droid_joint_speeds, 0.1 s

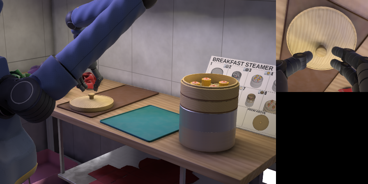R joints -40 146 58 125 -65 19 87, 655 -148 926, 21 0 -98, 0 100 0, 40, tips 0 -32 177, 15 30 178, -15 30 178. Torso joints 434. Base. Camera -1017 -1061 1455, 89 35 -28, 37 -93 0

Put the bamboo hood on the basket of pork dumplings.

[-0.13, -0.03, 0.00, -0.03, -0.02, -0.12, -0.06, 0.74, 0.000, 0.000, 0.000, 0.000, 0.000, 0.000, 0.000, 0.000, 0.000, -0.006, 0.000, 0.000, 0.00]
